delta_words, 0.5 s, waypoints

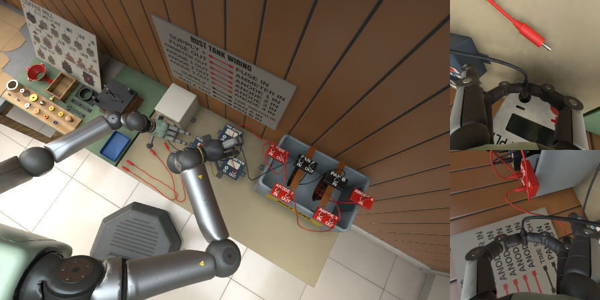R 49 913 284, 87 30 39, -32 95 0, 6, tips 0 -14 128, 23 78 145, 0 9 132, -23 77 146. L -250 1179 415, 44 88 15, -80 32 51, 4, tips 0 13 128, 23 -87 141, 0 -9 130, -23 -84 143. Base. Camera 1969, -1 96 27, 100 1 0

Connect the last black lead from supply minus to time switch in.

R right 0 close 6t500505497i500500500m500490494r500499500 L right 6 up 4 away 12 tipnear 1 close 4t500483488i500498499m500528478r500495496 B500500500
